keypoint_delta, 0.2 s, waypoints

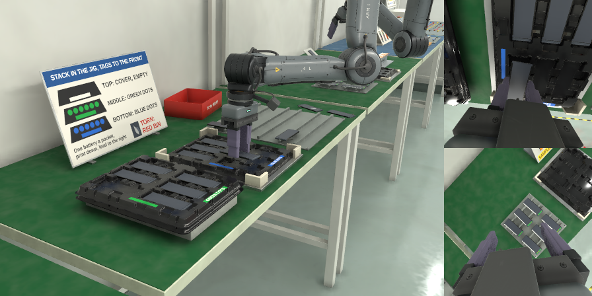R 519 254 2075, -16 88 45, 93 -2 37, 94. L 47 428 1111, -1 100 -4, 59 4 80, 37. Base. Camera 481, 0 36 93, 100 -1 0

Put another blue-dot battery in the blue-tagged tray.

R500500500 L498500495493498503511502515
